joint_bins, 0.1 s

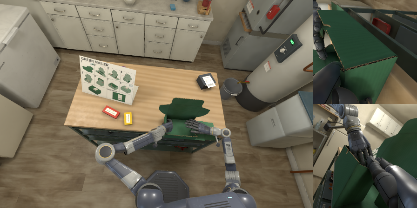R joints 48 41 -55 77 106 -77 -65, 496 -94 892, 0 64 -77, 26 74 62, 28, tips 51 105 74, 27 143 97, 4 154 102, -17 145 97, -40 123 85. L joints 49 96 -104 107 65 -31 -34, 537 117 915, 71 16 -69, -2 98 20, 4, tips 15 -41 122, 21 -61 124, 4 -59 125, -13 -59 121, -27 -61 109. Torso joints 515. Base. Camera 158 254 1972, 45 -6 -89, 5 -99 9

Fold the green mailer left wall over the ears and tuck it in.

128 128 128 128 128 128 128 76 128 128 128 128 128 128 128 128 128 128 128 128 128 128 128 131 126 128 128 129 132 126 0 128 128 128 128 128 128 128 128 128 128 128 128 128 128 128 128 128 128 128
